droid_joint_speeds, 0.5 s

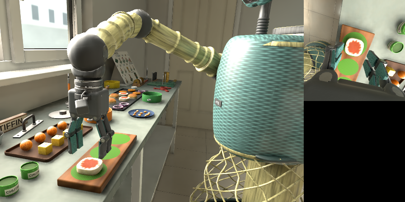R joints 114 -8 69 74 120 75 7, 698 330 78, 0 -1 -100, 93 -38 0, 67. Torso joints 476. Camera 639 855 331, -17 -95 -24, -99 16 5

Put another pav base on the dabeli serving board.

[0.19, 0.36, -0.06, 0.45, 0.05, -0.08, 0.38, 0.44, 0.001]
